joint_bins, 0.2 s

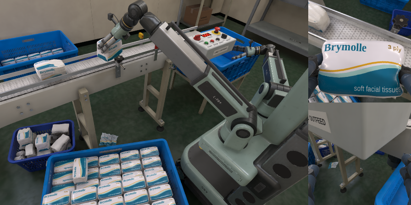R joints 55 95 41 74 -100 1, 482 -388 760, 70 66 -28, 69 -72 2, 126, tips 0 -75 146, 12 74 147, -12 74 147. L joints 28 122 231 3 -85 84, 673 490 940, 56 24 -79, 38 -93 -2, 99, tips 0 60 145, 12 -56 146, -12 -55 146. Torso joints 281. Camera -90 885 1389, 52 -51 -69, -62 -78 11

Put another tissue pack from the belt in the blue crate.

128 128 128 128 128 128 255 128 128 128 128 128 128 128 128 128 132 130 126 127 125 131 169 128 128 128 128 127 128 128 127 128 128
